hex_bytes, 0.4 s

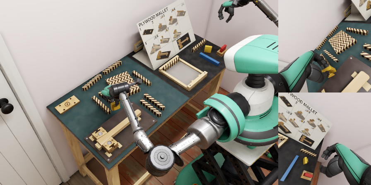R 494 859 1328, 0 100 0, -60 0 80, 25, tips 15 27 124, 23 67 125, 7 67 126, -10 40 66, -22 40 59. L -120 990 815, 1 100 -1, 52 -1 -85, 9, tips 15 -33 124, 24 -56 126, 6 -58 125, -10 -42 56, -22 -42 51. Base. Camera 1116, 0 75 66, 100 0 0

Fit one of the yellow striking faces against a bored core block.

800800800800800800BCE80080080080080080080080080080080080080080080031895980C8088025ECFFF800800800800800800800800800800800800800800800800800800
